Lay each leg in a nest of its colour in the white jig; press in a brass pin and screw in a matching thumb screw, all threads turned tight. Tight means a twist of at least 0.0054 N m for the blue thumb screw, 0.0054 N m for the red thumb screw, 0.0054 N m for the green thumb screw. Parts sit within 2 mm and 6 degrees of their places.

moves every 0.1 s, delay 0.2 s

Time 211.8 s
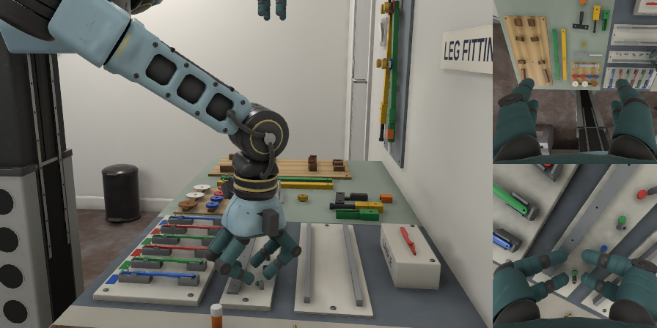C513 R499582405496600507587500549012t519486609i519514609m481514609r481486609e441483383 L513479519500600500488500401112t519566631i519434631m481434631r481566631e483438589

Rt500505500i500495500m500495500r500505500
Rt500505500i500495500m500495500r500505500
Rm500497500
Rt500502499i500497498m500497498r500503498
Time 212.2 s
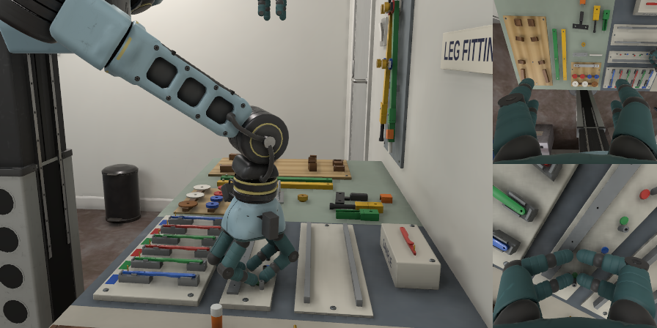C513 R499582405496600507587500549000t519492609i519508609m481508609r481492609e441483383 L513479519500600500488500401112t519566631i519434631m481434631r481566631e483438589

hold
Rt500501498
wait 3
R499498500
R498495501500499501500
R494488502500494500500
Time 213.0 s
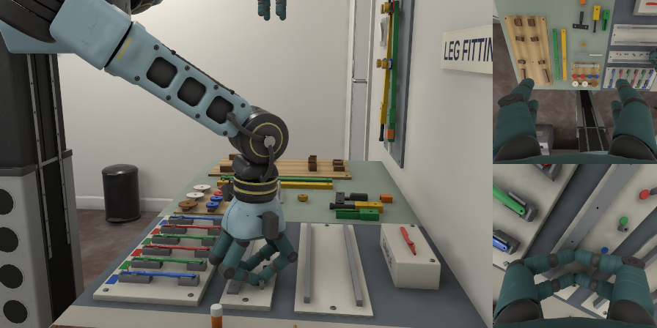C513 R499582405496600507587500549000t519494609i519506609m481508609r481492609e441483383 L513479519500600500488500401112t519566631i519434631m481434631r481566631e483438589

R487480504500485500500
R473479506500467500500
R460482508500450500500
R451488509500438501500t500500499i500499499
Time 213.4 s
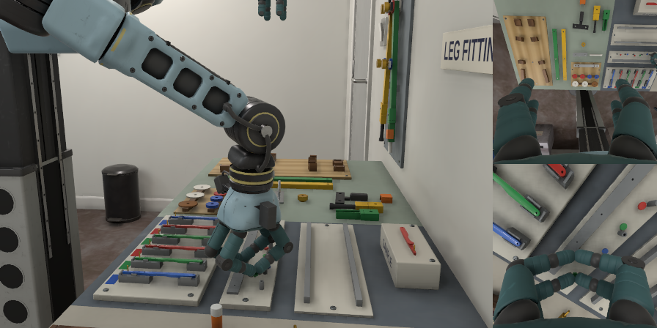C513 R494576406494600506573500568000t519494609i519506609m481508609r481492609e438480380 L513479519500600500488500401112t519566631i519434631m481434631r481566631e483438589

R449492509500433501500
R450495508500431501500
R453497508500431501500t500501500
R455498509500431501500
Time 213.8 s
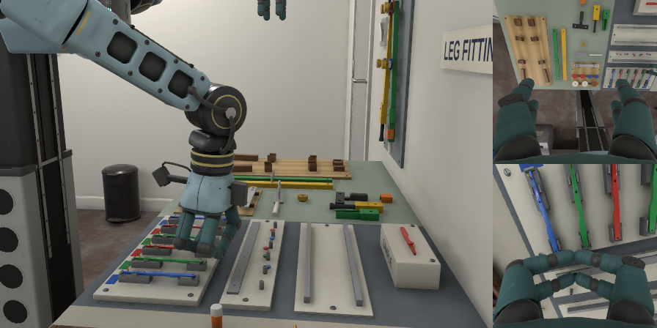C513 R477573408492600500504500600000t519493608i519506609m481508609r481492609e428476376 L512479519500600500488500401112t519566631i519434631m481434631r481566631e483438589

R457500509500432501500e482491495
R462504509500437501500
R469506508500446501500
R480505507500464501500
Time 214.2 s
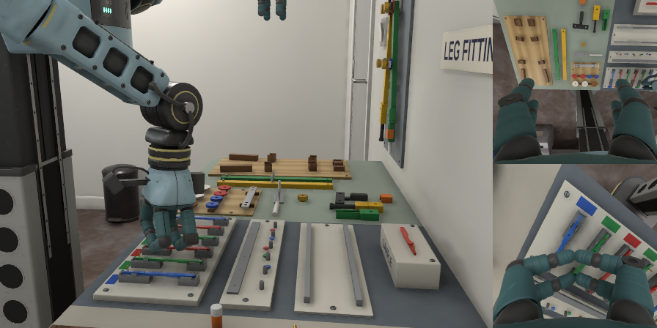C513 R465574410493600494440501580000t519493609i519507609m481508609r481492609e421473374 L512479519500600500488500401112t519566631i519434631m481434631r481566631e483438588

hold
R496501502
hold
hold
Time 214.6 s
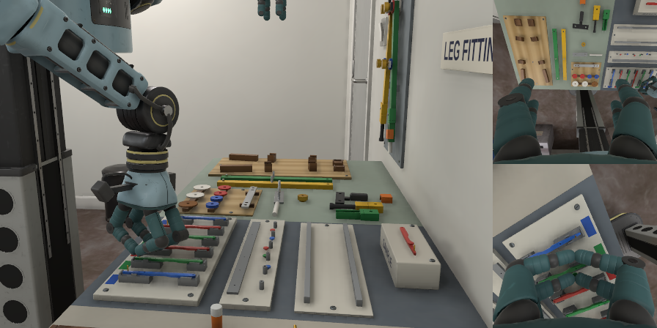C513 R460575412495600492418500557000t519493609i519507609m481508609r481492609e420473374 L513479519500600500488500401112t519566631i519434631m481434631r481566631e483438588

R499499500500500500500
hold
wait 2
R499502501
R499505502
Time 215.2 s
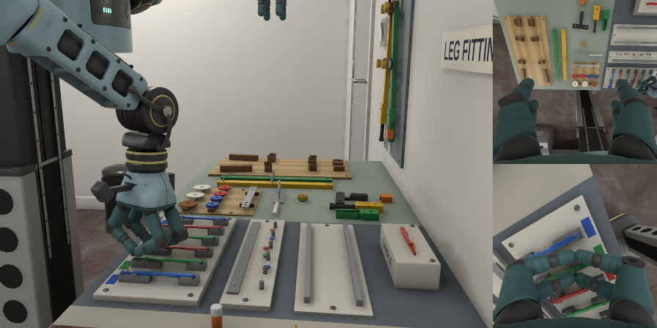C513 R460575411495600493418500557000t519493609i519507609m481508609r481492609e420473374 L512479519500600500488500401112t519566631i519434631m481434631r481566631e483438588

R499507502
R499506501
R499504501
R499503501500504499500
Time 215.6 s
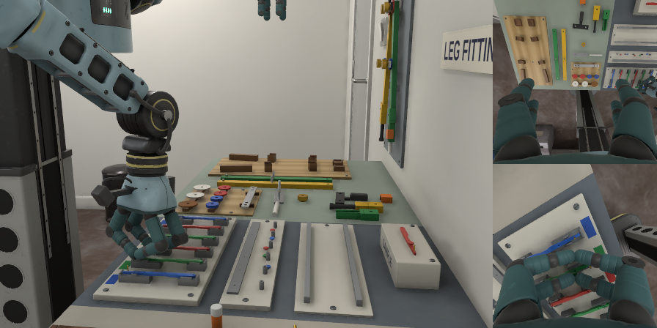C513 R460577412494600493418500557000t519493609i519507609m481508609r481492609e421474374 L513479519500600500488500401112t519566631i519434631m481434631r481566631e483438588

R497502504500524499500
R494501507500548500500
R493500510500565500500
R494500511500572500500
